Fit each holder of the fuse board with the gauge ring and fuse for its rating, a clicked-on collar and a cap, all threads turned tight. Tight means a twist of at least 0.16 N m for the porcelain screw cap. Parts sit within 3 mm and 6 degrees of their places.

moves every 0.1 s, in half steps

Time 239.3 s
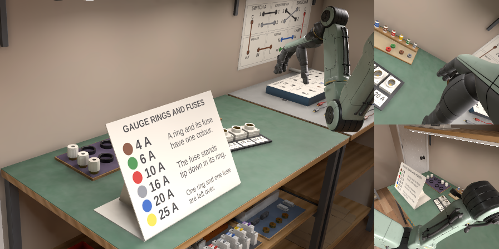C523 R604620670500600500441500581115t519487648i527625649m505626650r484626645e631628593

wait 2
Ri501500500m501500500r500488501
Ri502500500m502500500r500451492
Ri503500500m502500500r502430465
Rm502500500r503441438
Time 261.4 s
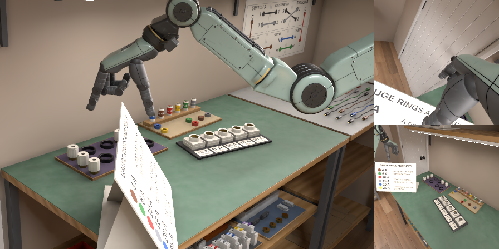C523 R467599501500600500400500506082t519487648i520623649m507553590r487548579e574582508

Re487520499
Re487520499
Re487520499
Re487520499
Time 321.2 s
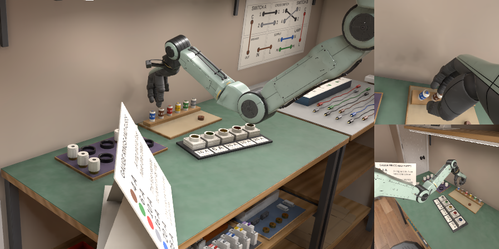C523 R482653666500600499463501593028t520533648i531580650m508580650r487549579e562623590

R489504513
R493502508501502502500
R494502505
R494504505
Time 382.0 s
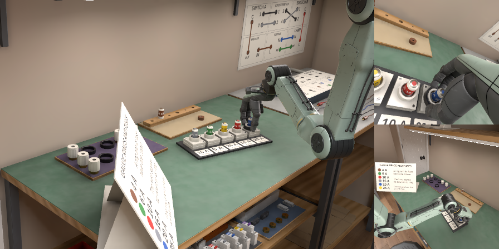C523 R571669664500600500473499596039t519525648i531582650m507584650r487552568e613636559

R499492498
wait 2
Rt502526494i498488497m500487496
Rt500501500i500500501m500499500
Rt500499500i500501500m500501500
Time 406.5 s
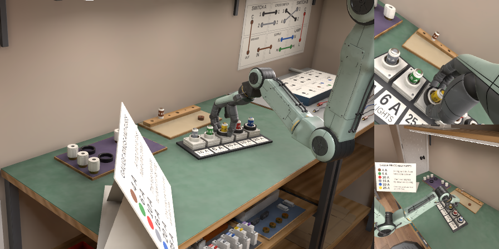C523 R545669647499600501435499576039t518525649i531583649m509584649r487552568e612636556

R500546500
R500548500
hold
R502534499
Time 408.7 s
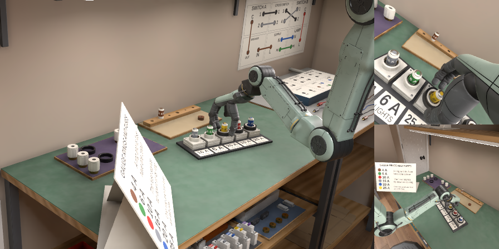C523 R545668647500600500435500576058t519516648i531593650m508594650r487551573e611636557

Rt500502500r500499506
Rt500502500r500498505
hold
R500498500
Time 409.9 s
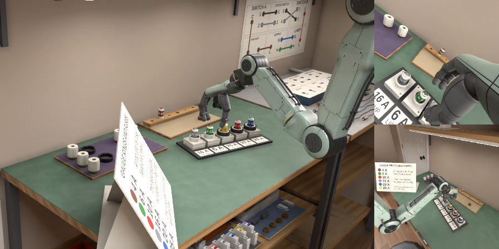C523 R532658639500600501426499567056t519519648i530593650m508594650r487548579e607635560

R412494451498474501500
R410496449498474501500
R412500448500476500500
R413500450501476502500
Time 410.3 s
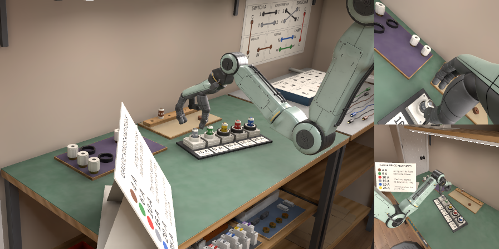C523 R513657628501600500415500552055t519519648i530593650m508594650r487548579e599633563

R412500448500474503500
R412500448498474501500
R412500451498476501500
R412500451498476501500
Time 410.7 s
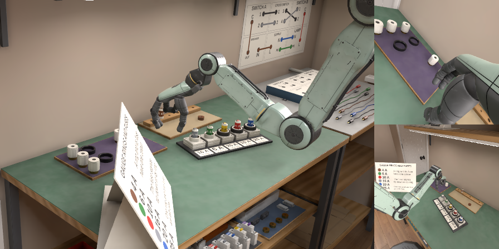C523 R493657617501600500406501535055t519519648i530593650m508594650r487548579e589631566

R410500449500474503500
R412500451500474503500
R413500450500476503500
R413500450500476503500
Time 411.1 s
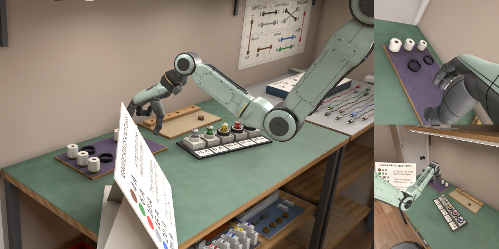C523 R473657605500600500401500516055t519519648i530593650m508594650r487548579e577626568

R413502450498476501500
R416506453498476501500
R418514456500478503500
R427520462501480502500
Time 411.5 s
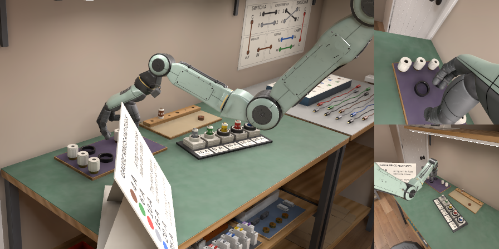C523 R455659594501600500400501497055t519519648i530593650m508594650r487548579e563618569

R450526472500486503500
R474526485500492503500
R492518496
R498504501
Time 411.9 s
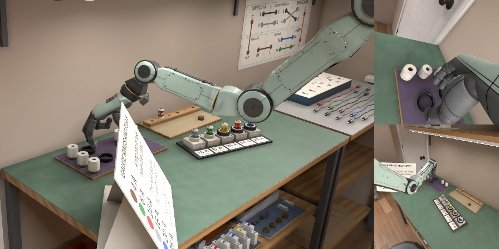C523 R447663590501600500401501490055t519519648i530593650m508594650r487548579e557614569

hold
hold
R500516503
R499532506
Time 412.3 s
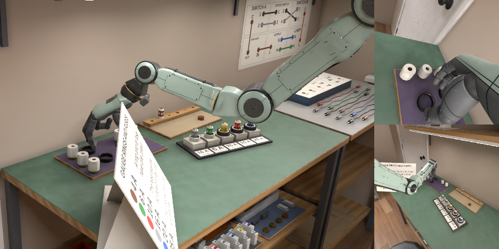C523 R447665590500600500401500490055t519519648i530593650m508594650r487548579e557614569

R501542504
R500542503
R500534500
R500522500
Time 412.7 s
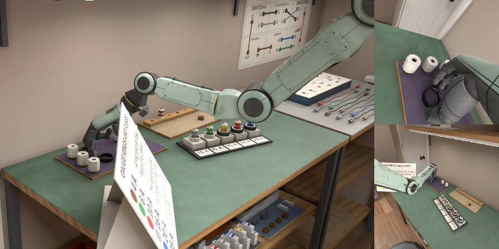C523 R447673591500600500401500490055t519519648i530593650m508594650r487548579e557614569

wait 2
R500504500
R500504500
hold
Rm500499500
Rt500504500i500496500m500496500
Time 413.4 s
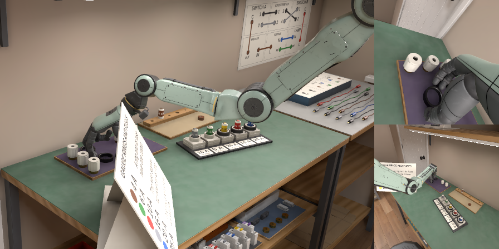C523 R447674591500600500400500490055t519519648i530593650m508593650r487548579e557614569

Rt500505500i500495500m500495500
Rm500495500
R500502500t500505500i500496500m500495500
Ri500496500m500495500
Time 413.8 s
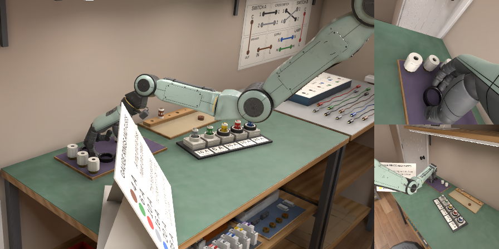C523 R447674591500600500401500490047t519522649i530588650m508588650r487548579e557614569

Rt500504500i500496500m500495500
Rt500499500i500496500m500500499
Rt500502500i501500500m500499500
Rt501510498i500497499m500495498r500500498
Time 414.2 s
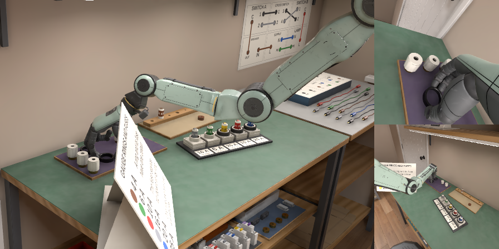C523 R447674591500600500401500490044t519522649i531585650m508586650r487548579e557614569

Rt502518497i499494499m500491498r500500496
Rt502522496i499491498m499490497
Rr500500496
Rt501521496i499490498m500489497r500500497
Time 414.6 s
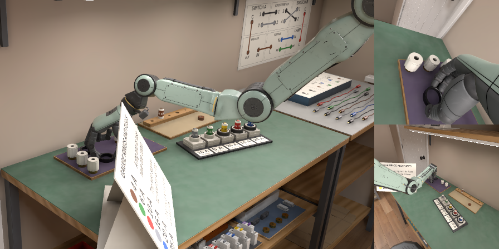C523 R447674591500600500401500490041t520525648i531585650m508585650r487548574e557614569

Rm500489497r500500497
Rr500501497
hold
Rr500501497
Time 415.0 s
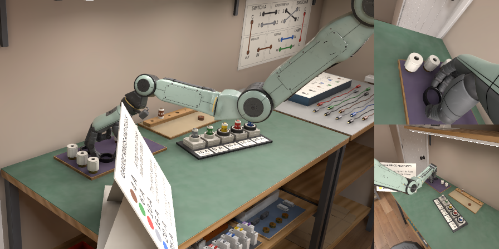C523 R447674591500600500401500490041t519525649i531584650m508584650r487549571e557614569

hold
R500496500r500501497
R500488500
R502468503
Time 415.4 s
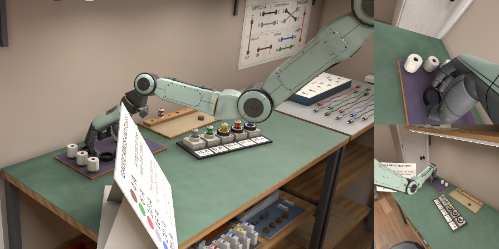C523 R447673591500600500401500490041t519525649i531584650m508584650r487550568e557614569

R508446504500502500500r499501499
R525432514500508500500
R546428526500512500500
R569440536500516500500
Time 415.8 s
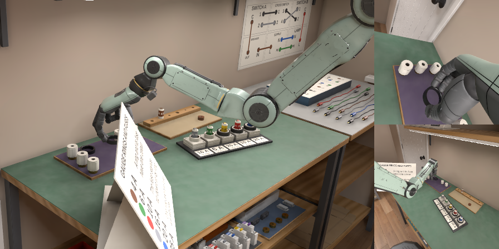C523 R454658595499600500400499497041t519525649i531584650m508584650r486551567e562617569

R584456547499522498500
R592474551499524498500
R595488554499524498500
R596498553500526497500
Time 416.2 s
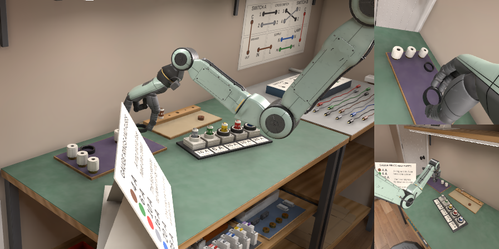C523 R475652606498600500401498515041t519525649i531584650m508584650r486551567e575625569

R596502553500526497500
R596502553499526498500
R598502555499526498500
R596502556500526497500
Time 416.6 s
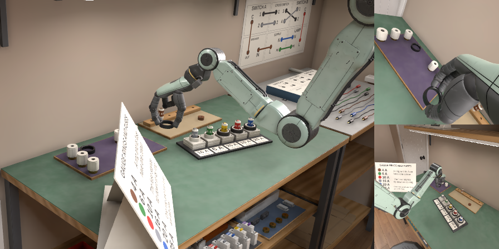C523 R496652618498600500406499535041t519525649i531584650m508584650r486551567e589630567

R598502555500526497500
R596502553500526497500
R596502553500526497500
R596504553500524497500
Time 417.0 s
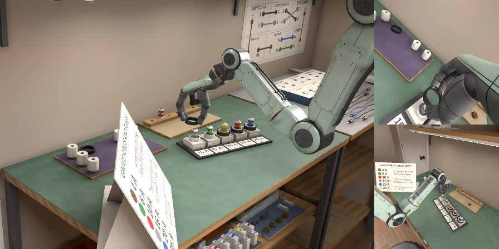C523 R517653630499600500415499552041t519525649i531584650m508584650r486551567e600633564

R594506553500524497500
R574512543499520498500
R547522527500514500500
R525520514502508499500
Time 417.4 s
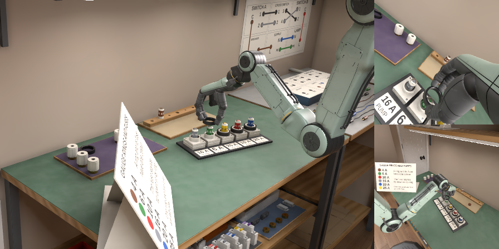C523 R531656637499600500422499563041t519525649i531584650m508584650r486551567e606635561

hold
R501502502
Rt503521496i498490498
hold
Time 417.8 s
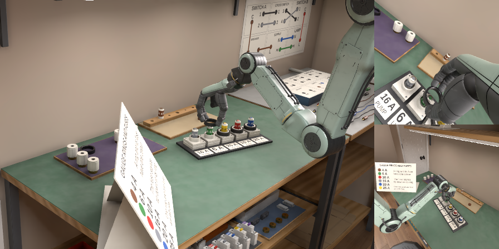C523 R532657638499600500423500563041t520525649i531584650m508584650r486551567e607635561

R500510500
R500526500
R500540500
R500546500
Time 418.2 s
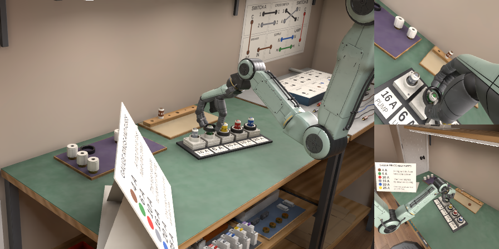C523 R532663638500600500423500563041t520525649i530585650m508584650r486551567e608635559

R500542500
R500530500
R500516500
Rt501520496
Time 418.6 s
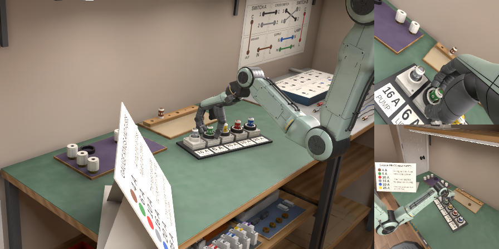C523 R532668638500600500423500563041t520525649i530585650m508584650r486551567e609635557

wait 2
R500504500t501526494i499487497m500487496r500500501
R500508500t503540486i498480494m500480492
R502516499t504547482i497476492m499477490
R502528499t504549481i497475492m499476490
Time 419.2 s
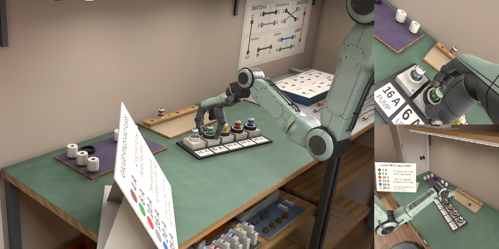C523 R532669638499600501423499563039t520525648i530584649m508583649r486551568e609635557

R500538500
R500546500i498476493r500500499
R500550500
hold
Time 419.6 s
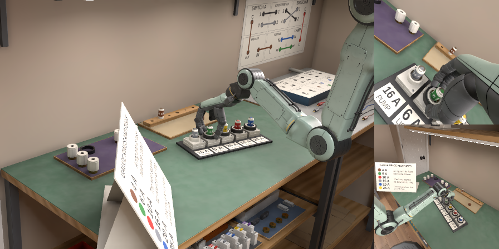C523 R532669638499600501423499564039t520525648i531583649m508583649r486551567e609635557

R500536500
R502520499
R502504499
R500494500
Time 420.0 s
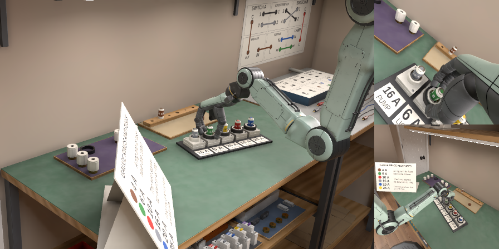C523 R532669638500600500423500564039t520525648i532583649m508583649r486551567e609636557

R500492500
hold
hold
Rt502526494i498488497m499487496
Rt500499500i500499500m500499500
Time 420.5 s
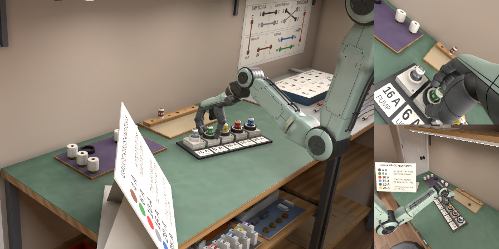C523 R532669638500600500423500564039t520525648i532583650m508583650r486551567e609636557

Ri500501500m500501500
hold
R502496499t500501500i500501500
Rt500500499i500501500m500501500
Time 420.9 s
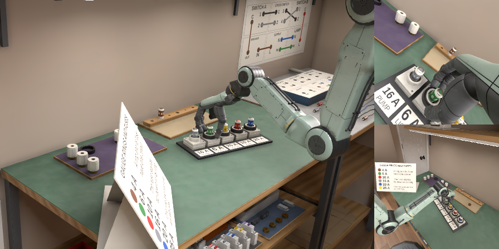C523 R532668638499600500423499563044t520522649i532586650m508585650r486551567e609635557

Rt500496500i500505500m500505500r500500501
Rt500493500i499508500m500509500r500498506
Rt500496500r501497508
Rt500499500i499503500m500503500r501497508
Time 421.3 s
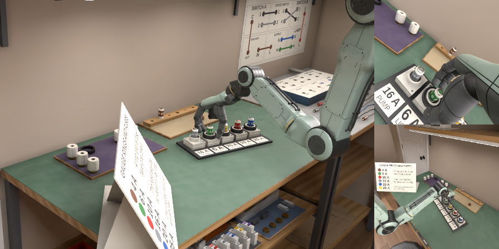C523 R532668638500600500423499563057t520517648i531593650m508594650r486549574e609635557

Rr500499506
Rt500501500r500500504
Rr500501503
hold
